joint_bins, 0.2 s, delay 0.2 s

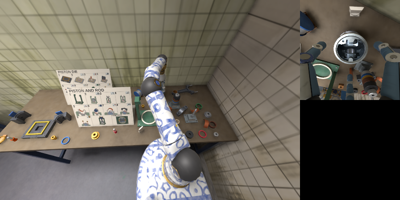R joints 153 -63 120 61 51 79 78, 658 7 139, 0 -1 -100, -19 -98 1, 129, tips 0 -73 146, 63 36 147, -63 36 147. Torso joints 572. Base. Camera 16 145 751, 63 -5 -77, -8 -100 0

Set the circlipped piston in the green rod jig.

129 122 131 130 133 121 125 232 128 128 128 128 128 128 128 128 128 128 128 128 128
